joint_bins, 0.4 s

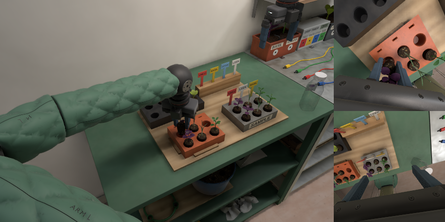R joints 120 51 -98 108 -68 98 -122, 700 -241 298, 0 0 -100, 0 -100 0, 110. L joints 115 48 -113 123 98 -71 26, 657 151 93, 10 -9 -99, -71 -70 -1, 32. Torso joints 557. Camera 124 388 670, 71 -25 -66, -38 -92 -6

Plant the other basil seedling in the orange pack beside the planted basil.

128 128 128 128 128 128 128 255 122 128 126 129 120 132 131 71 128
